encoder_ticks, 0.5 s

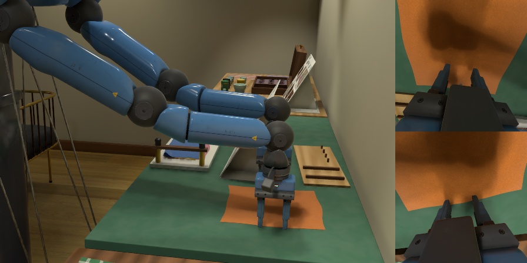R joints -9 52 33 1 -84 -81, 692 -114 813, 0 1 -100, 100 -1 0, 50. L joints -14 52 37 0 -89 -76, 686 59 840, 0 0 -100, -100 0 0, 50. Torso joints 635. Base. Camera 684 -1232 1338, -16 95 -26, 99 17 2
1944,2637,2421,2054,1087,1131,50,1883,2640,2471,2050,1035,1187,50,635,0,0,2048

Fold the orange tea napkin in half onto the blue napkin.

1987,2611,2463,2049,1069,1087,50,1883,2644,2462,2050,1039,1187,50,634,0,0,2048
